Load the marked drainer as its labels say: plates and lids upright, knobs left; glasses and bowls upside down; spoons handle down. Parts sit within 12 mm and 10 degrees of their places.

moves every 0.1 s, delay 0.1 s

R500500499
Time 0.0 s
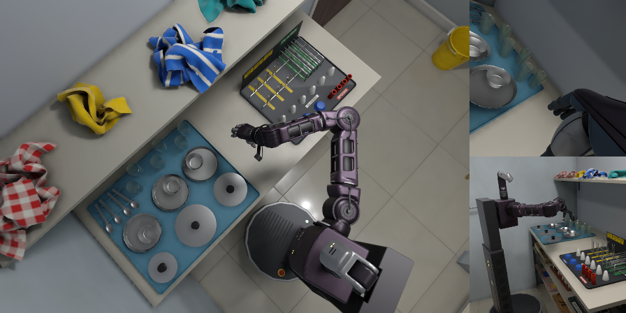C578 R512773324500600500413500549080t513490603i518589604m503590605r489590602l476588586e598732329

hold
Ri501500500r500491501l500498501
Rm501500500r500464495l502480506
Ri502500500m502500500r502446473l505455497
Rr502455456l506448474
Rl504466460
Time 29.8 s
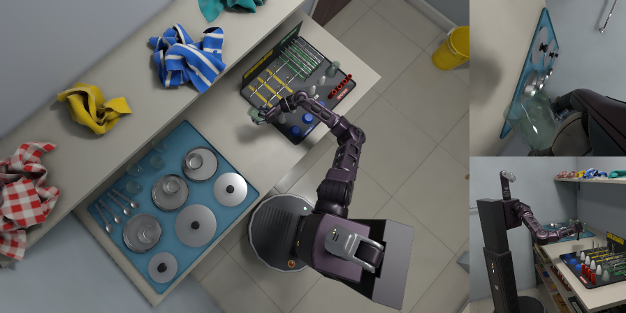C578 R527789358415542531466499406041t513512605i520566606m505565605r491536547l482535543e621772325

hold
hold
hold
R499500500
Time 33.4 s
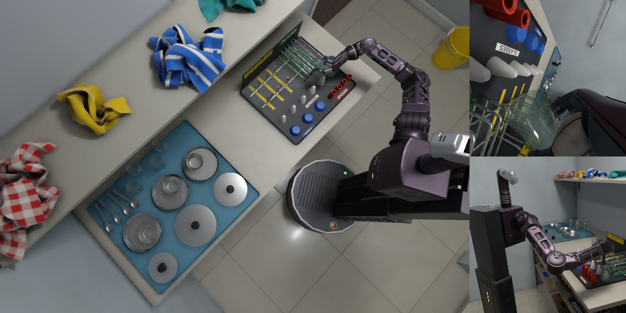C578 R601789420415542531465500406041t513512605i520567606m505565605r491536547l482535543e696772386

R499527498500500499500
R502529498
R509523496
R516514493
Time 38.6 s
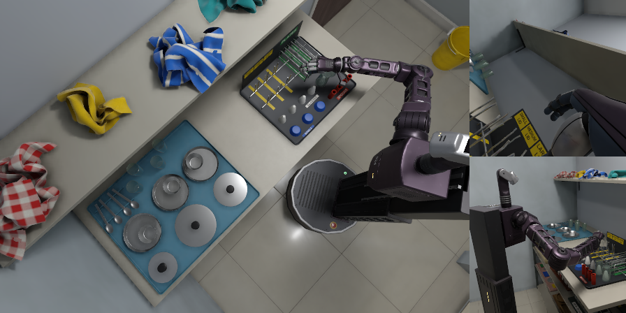C578 R583783408425564515434427482063t513501604i520577605m505577606r492534555l482533550e694766391

R476496500482509501500
R475495500482509501500
R476495501482509501500
R476495502482509501500
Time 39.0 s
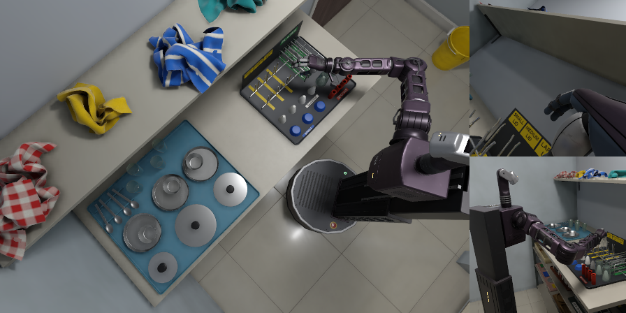C578 R573782408425566507435425510063t513501604i520577605m505577606r492534555l482533550e685762396

R476496502482509501500
R475496502482509501500
R476496501482509501500
R476495501481509501500
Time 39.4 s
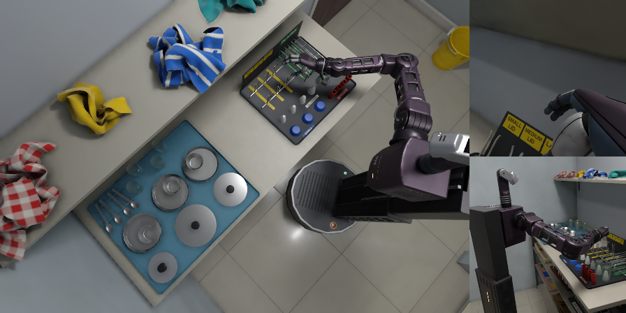C578 R562780409425566498439431540063t513501604i520577605m505577606r492534555l482533550e676760399

R476496502481509501500
R476495503482509501500e475505501
R476496503482509501500e475507499
R476495502482508501500e474507498
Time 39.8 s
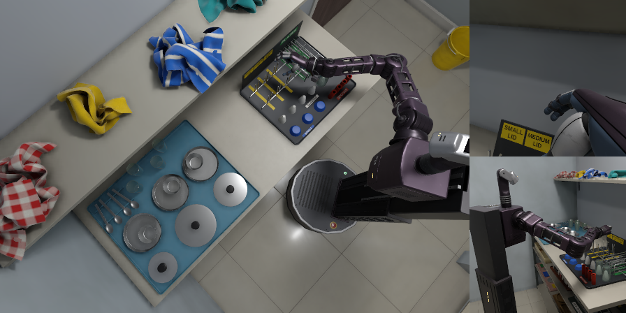C578 R554779410423564492445443561063t513501604i520577605m505577606r492534555l482533550e666763400

R476495502482508501500e474509496
R476495503482509501500e473507496
R477496503482509501500
R477496503482509501500
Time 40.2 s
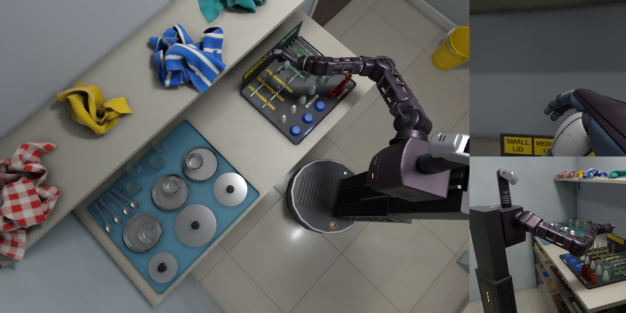C578 R543777411421559484456463582063t513501604i520577605m505577606r492534555l482533550e655766399

R477496503482509501500
R478495503482509501500
R480495503484508501500
R484496502487507500500
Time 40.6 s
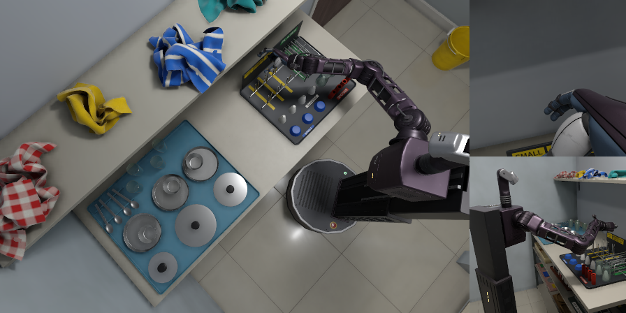C578 R534775412419554480465482592063t513501604i520577605m505577606r492534555l482533550e643768396

R489498501490505500500
R493498500494503500500
hold
R500499499499501500500
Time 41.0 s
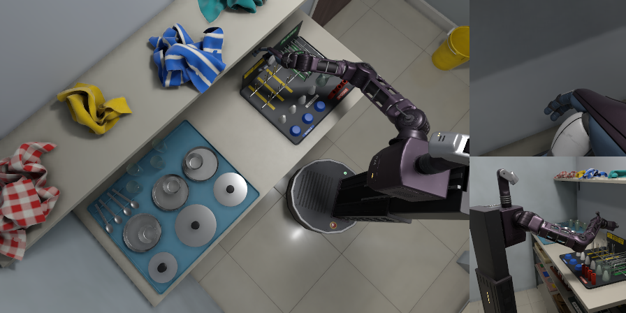C578 R528774413417550477473500596063t513501604i520577605m505577606r492534555l482533550e636768393

hold
hold
hold
hold
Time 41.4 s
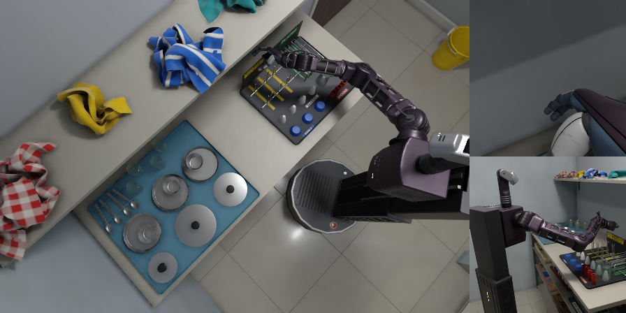C578 R528774414416550477474501597063t513501604i520577605m505577606r492534555l482533550e636768393

hold
R502499499
hold
hold
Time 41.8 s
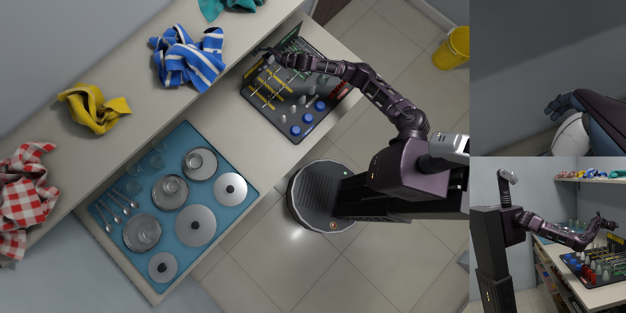C578 R528774413416550477474501597063t513501604i520577605m505577606r492534555l482533550e636768393

hold
B500501500
B503504500
R500498498 B507510500
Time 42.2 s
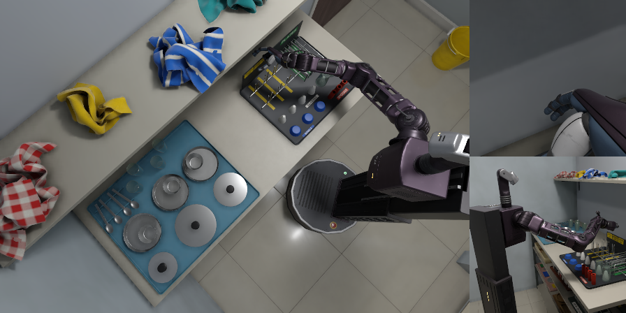C578 R528774414416550477474501597063t513501604i520577605m505577606r492534555l482533550e636768393

B512517500
R497500497501500500500 B516524500
B520531500
R499500498 B524536499
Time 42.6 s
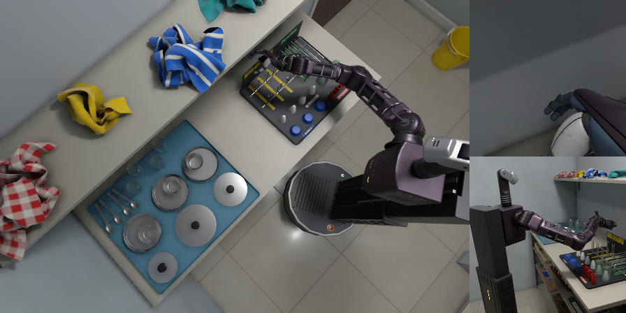C578 R522774408416550478474500597063t513501604i520577605m505577606r492534555l482533550e629768388

B528541499
B532547500
B534550500
B535553499
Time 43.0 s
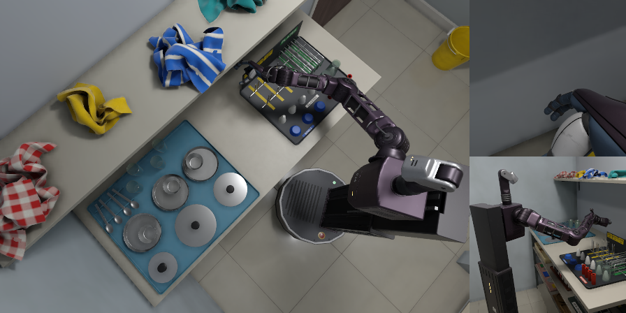C578 R505774395416550478474500597063t513501604i520577605m505577606r492534555l482533550e613768374

B537556499
B539558499
B539558500
B538557500
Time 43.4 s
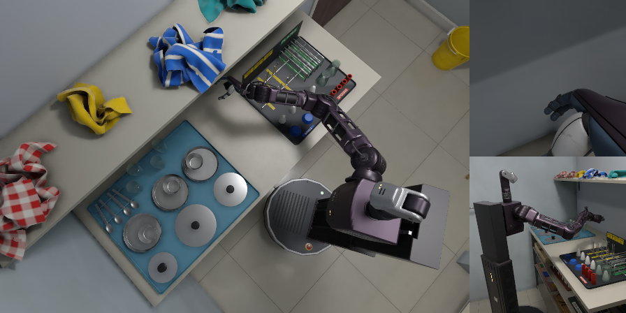C578 R482774377416550478475500597063t513501604i520577605m505577606r492534555l482533550e590768356

B538557499
B536554499
B534551500
B532548500
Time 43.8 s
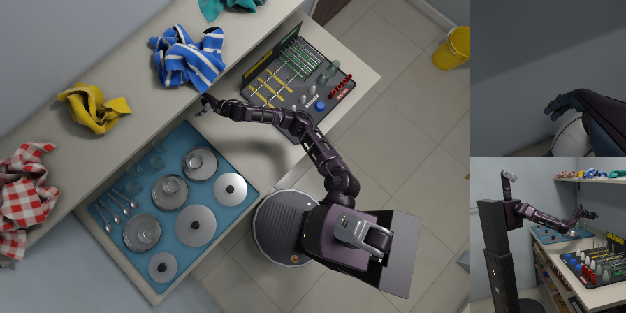C578 R459774358416550478475500597063t513501604i520577605m505577606r492534555l482533550e567768338

B529543499
B525537499
B522532500
B518526500
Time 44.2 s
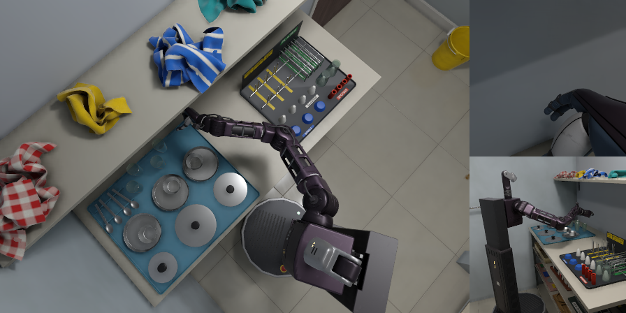C578 R441774344416550478475500597063t513501604i520577605m505577606r492534555l482533550e550768323

B512519500
B508513500
hold
hold
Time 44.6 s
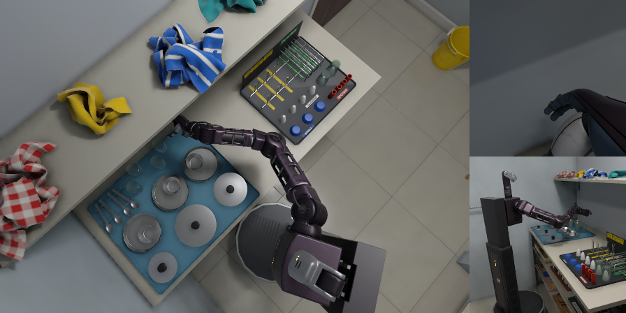C578 R432774338416550478475500597063t513501604i520577605m505577606r492534555l482533550e541768317

hold
hold
hold
R499509495
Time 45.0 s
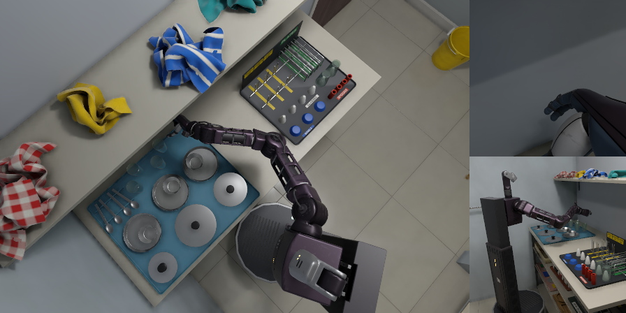C578 R433774338416550478475500597063t513501604i520577605m505577606r492534555l482533550e541768317

R500520494
R500532492
R499538490
R499540489
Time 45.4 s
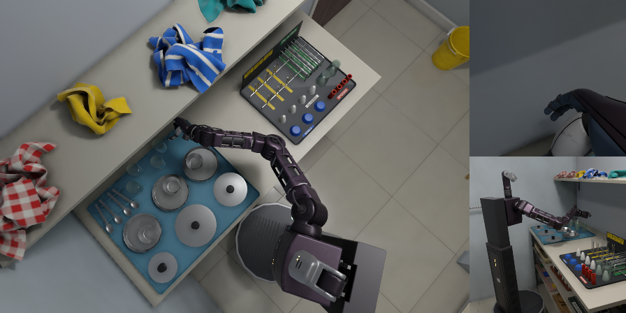C578 R432781336416550478475500597063t513501604i520577605m505577606r492534555l482533550e541772315

R499538489
R499531491
R500522494
R500511496e500503498
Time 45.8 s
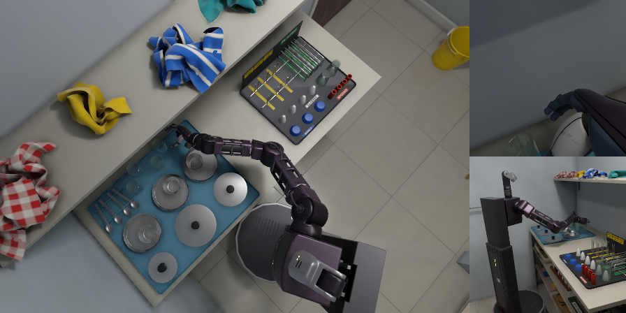C578 R432796332416550478475500597063t513501604i520577605m505577606r492534555l482533550e541780310

hold
hold
hold
R496508498
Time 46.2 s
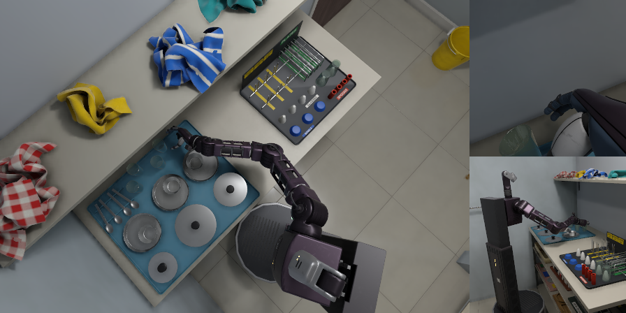C578 R431799332416550478475500597063t513501604i520577605m505577606r492534555l482533550e541781309

R491518497
R485527495
R481530495
R479527494
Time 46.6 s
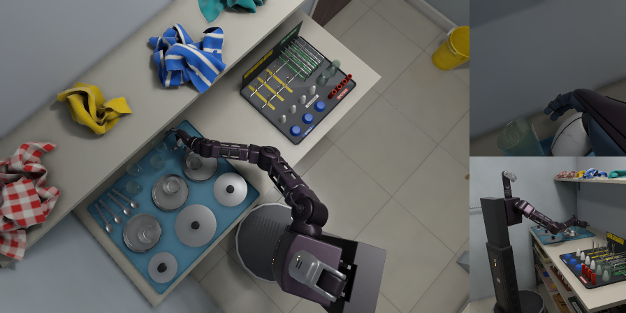C578 R428806331416550478475500597063t513501604i520577605m505577606r492534555l482533550e537783305

R479521494
R481515494
R485510494
R491505496
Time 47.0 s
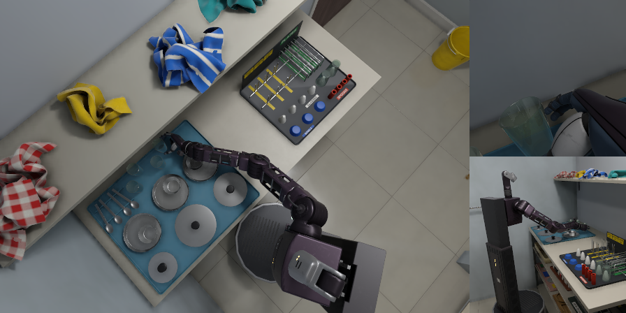C578 R420815329416550478475500597063t513501604i520577605m505577606r492534555l482533550e526784297

hold
hold
hold
hold
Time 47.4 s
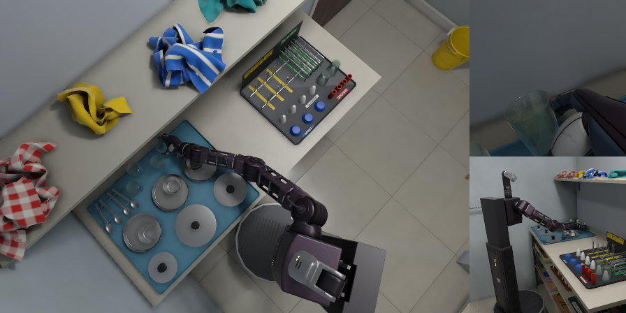C578 R417817328416550478475500597063t513501604i520577605m505577606r492534555l482533550e523783295

hold
R501499500
hold
hold
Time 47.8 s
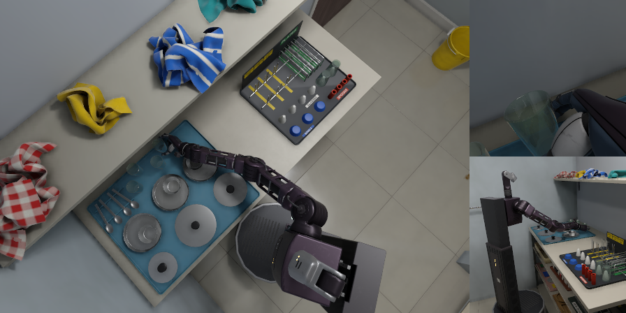C578 R417817329416550478475500597063t513501604i520577605m505577606r492534555l482533550e523783295

hold
Rt500507500i500494500m500495499
hold
Rt500507500i500494500m500495500
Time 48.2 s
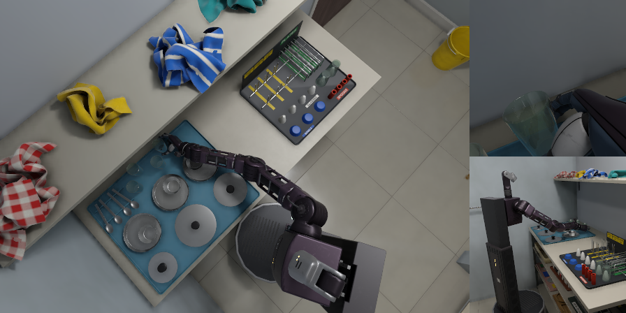C578 R417817329416550478475500597061t513502604i520576605m505576605r492534555l482533550e523783295

Rt500506500i500494500m500495500
Rt500505500i500494500m500495500
Rt500505500i500495500m500495500
Rt500499500i500499500m500495500
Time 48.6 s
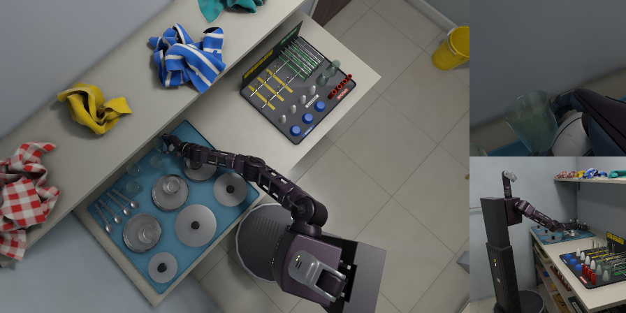C578 R417817329416550478475500597047t513510604i520569605m505570605r492534555l482533550e523783295

Rm500496500
Rt500503500i500499500m501500500
Rt500510500i499496500m500499500r500500499l500500499
Rt501515499i499494500m500497500r500500497l500500498
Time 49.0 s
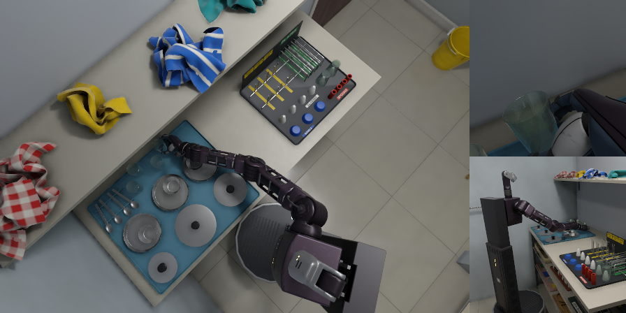C578 R417817329416550478475500597045t513509604i520567605m505566605r492534555l482533550e523783295

Rm500495499l501500498
Ri499492499m500493498l501500498
Rr500500498l501501498
Rr500500498l500500498
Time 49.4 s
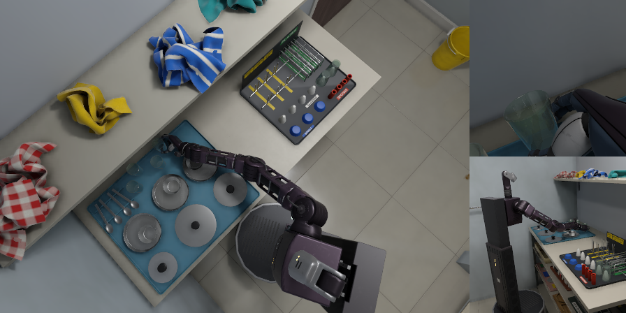C578 R417817329416550478475500597042t513513605i520567605m505567605r492534553l482533548e523783295

Rt500513498i500493499m500494499r500500498l500500498
hold
R501497499r500500498l500501498
R501488499
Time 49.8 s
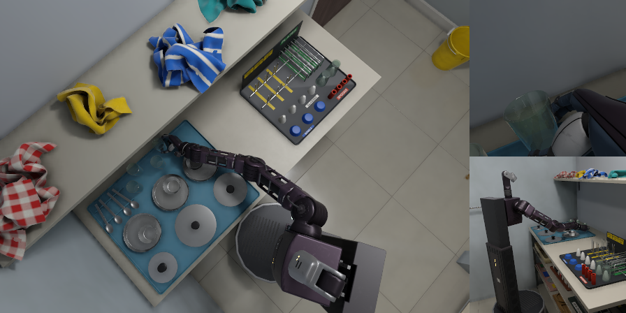C578 R417817329416550478475500597041t513512605i520566605m505566605r492533551l482533545e523783295

R501475498
R502462498501500500500t502513498r500501498l500501499e510490518
R506455499503499500500e513487522
R516460503509496500500e523490524
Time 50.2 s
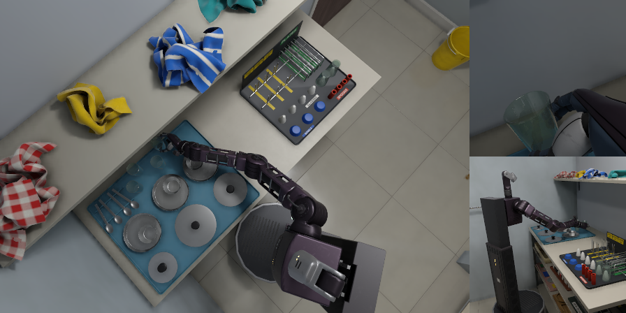C578 R417809329416550479475500597041t512512605i520566605m505566605r492534549l482534544e526782299

R527470505514494499500
R535482507518493499500
R536489507519492499500t502513498r499501499
R536492507519492499500
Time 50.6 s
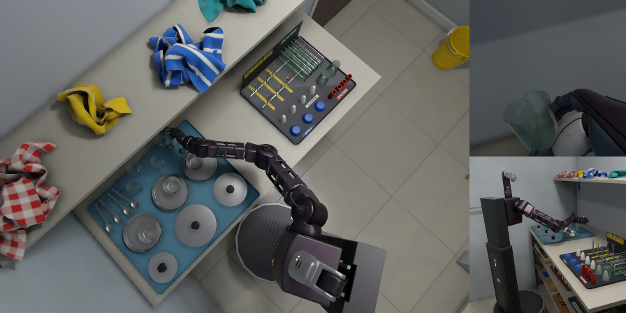C578 R427796331418554482469484594041t512512605i520566605m505566605r492534548l482535543e537779308

R536492508519493499500
R536492508519493498500
R535493508519493498500
R535493508519493498500
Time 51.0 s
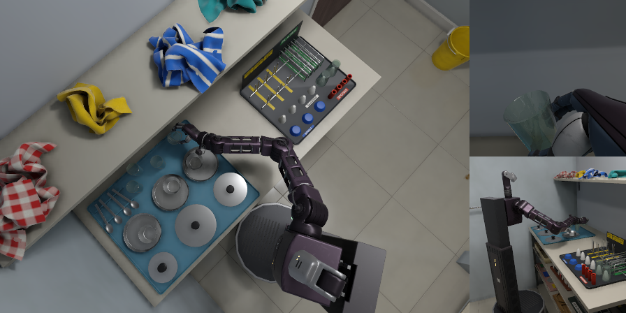C578 R441794335421560489459461583041t513512605i520566605m505566605r491535547l482535543e553777315

R535493507519493498500
R535493507520494497500e535484509
R534493507519494497500
R533494507519494497500
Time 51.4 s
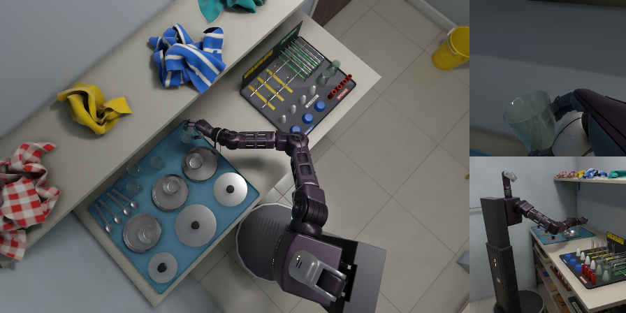C578 R455791339423564499451442565041t513512605i520566605m505566605r491535547l482535543e567772319

R532494506519494497500
R532495506519494496500
R531495507519494496500
R531495507519494496500
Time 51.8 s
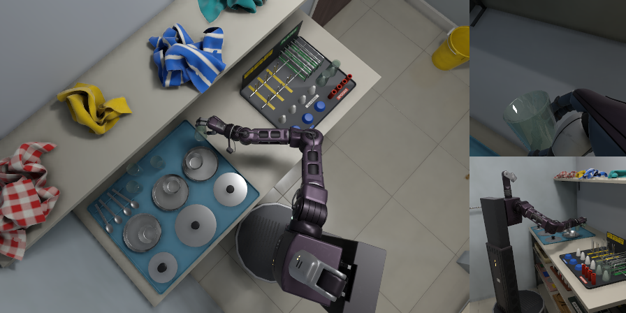C578 R469789342426566510443430543041t513512605i520566605m505566605r491535547l482535543e580767320

R530496507519494496500
R530496506519493496500
R529496506519494496500
R529496507519494495500
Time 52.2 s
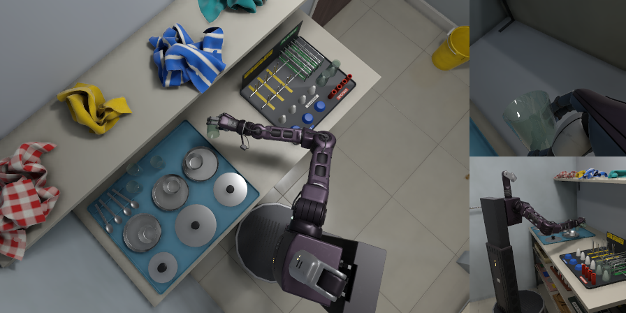C578 R481788346428566521437425518041t513512605i520566605m505566605r491535547l482535543e591767316

R528497507518494495500
R527497507518494495500
R527498506518494495500
R526498506519493494500e511516483
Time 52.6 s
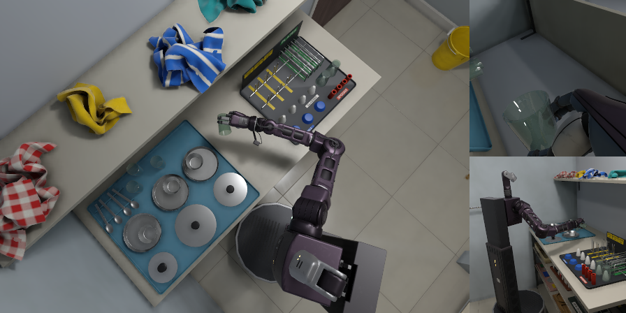C578 R493786349430564532431428493041t513512605i520566605m505566605r491535547l482535543e600770311

R525498506518493494500e508515485
R525499506518493494500e507511487
R525499506518493494500
R524499506518493494500
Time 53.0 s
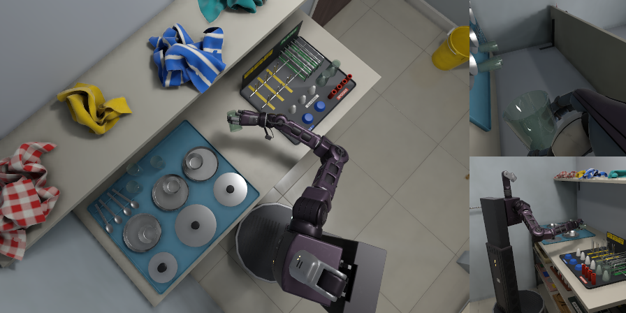C578 R502786352431560540428437472041t513512605i520566605m505566605r491535547l482535543e604775305

R523499507518493494500
R523500507518492494500
R523500507518492493500
R522501506517492493500
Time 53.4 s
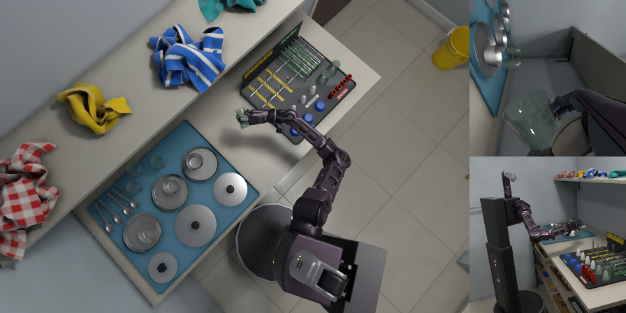C578 R513786356431554549428455448041t514512605i520566605m505566605r491535547l482535543e606777302

R522501506517493493500
R522501507517492493500
R521500507517492493500
R520500507516492493500
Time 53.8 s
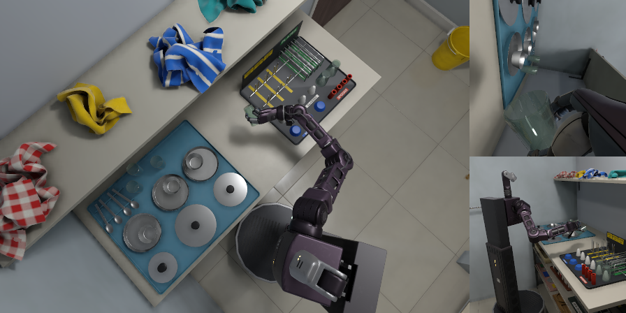C578 R523786359430548554431476432041t514512605i520566605m505566605r491535547l482535543e608776301

R517500506514493493500
R513500504511495495500
R509500502508497496500
R505500501
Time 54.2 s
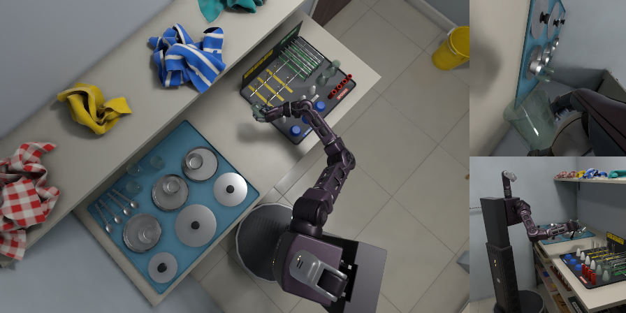C578 R530786362429543556437497422041t514512605i520566605m505566605r491535547l482535543e610774301

hold
R499500499500500500500
hold
hold
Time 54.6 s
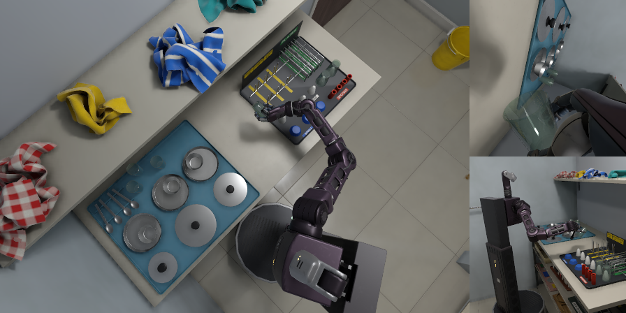C578 R532786362429542556438501422041t514512605i520566605m505566605r491535547l482535543e610773301

R499499499
hold
R498499499t499513498m499495499r500501500
hold
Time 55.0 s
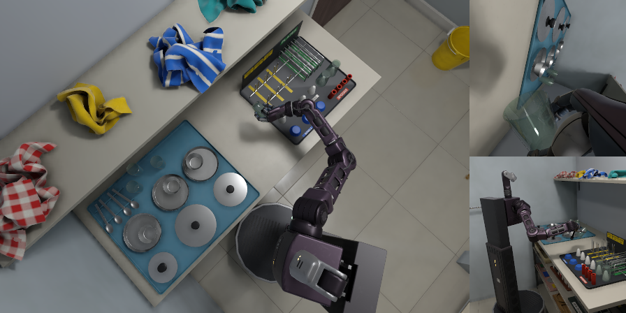C578 R532786362429542556438500422041t514512605i520566605m505566605r491535547l482535543e610773301

hold
hold
B498498500
B494492501
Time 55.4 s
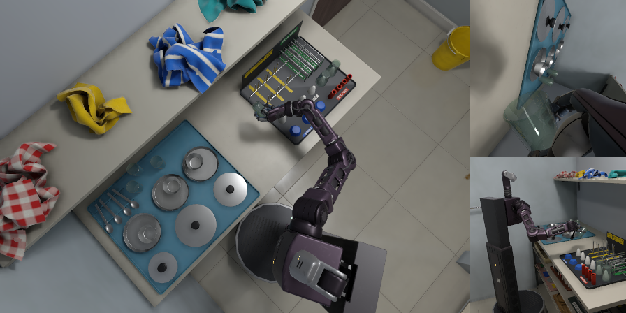C578 R531786362429542556438500422041t513512604i520566605m505566605r491536547l482535543e610773301

R500500500 B487483502
R501500501 B480474502
B474466503
B469459504
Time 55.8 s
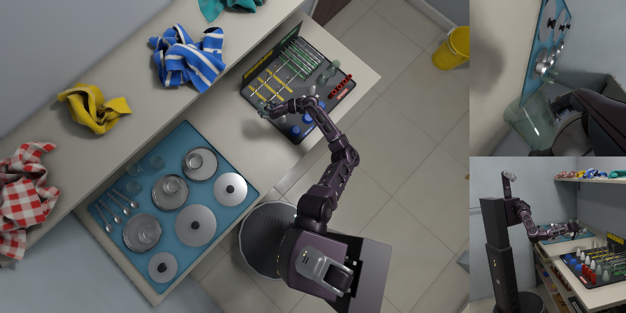C578 R537786367429542556438501421041t513512604i520566605m505566605r491536547l482535543e616773306

B465454504
B463451504
B462449504
B460447505
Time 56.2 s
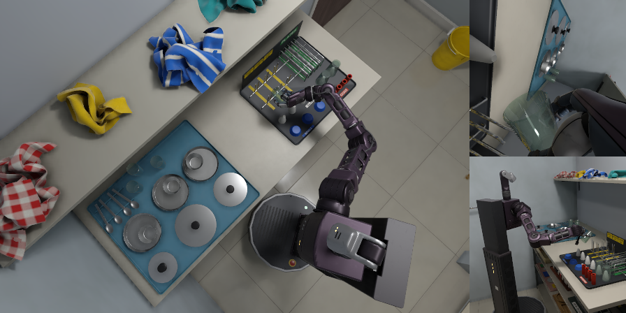C578 R555786381428542555439500421041t513512604i520566605m505566605r491536547l482535543e635773321

B461449505
B462451505
B466456504
B470460503
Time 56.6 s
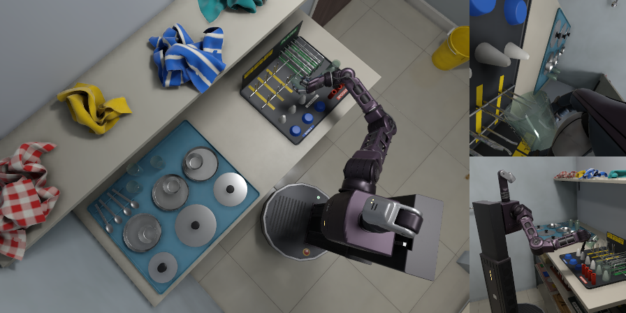C578 R577786397427542554440500420041t513512604i520566605m505566605r491536547l482535543e657773338

B475467503
B481475502
B487483502
B494492501
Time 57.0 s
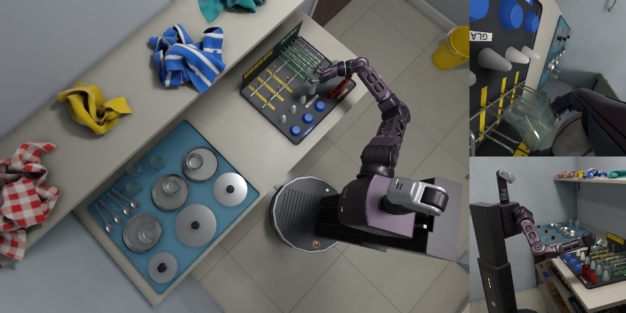C578 R589786407427542553441500419041t513512604i520566605m505566605r491536547l482535543e671773349

hold
hold
R494508500 B500500500
R492519502
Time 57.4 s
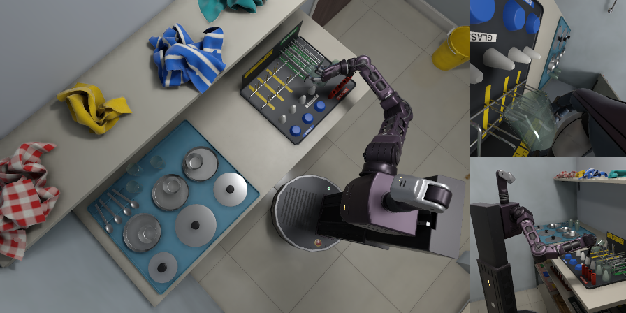C578 R591786408427542553441501419041t513512604i520566605m505566605r491536547l482535543e673773351

R494528502
R498532499
R504528494
R510520490
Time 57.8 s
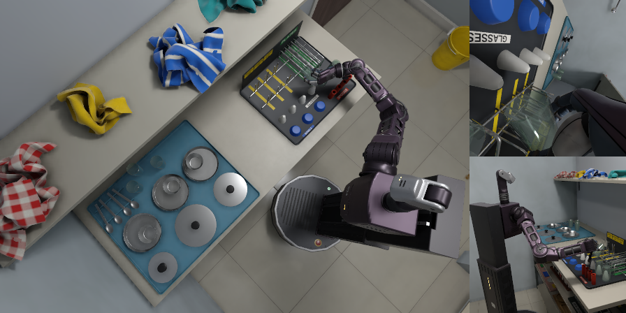C578 R589794409427542553441500419041t513512604i520566605m505566605r491536547l482535543e670777350

R516513487
R518507486
R518507485
R517510486
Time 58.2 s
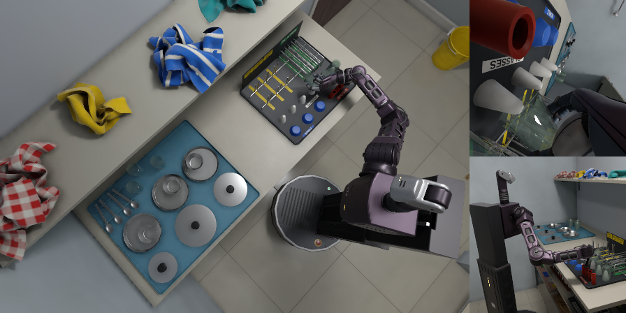C578 R594802406427542553441500419041t512512604i520566605m505566605r491536547l482535543e673780345

R512513490
R506514494t503513498
R500514498
R497513501
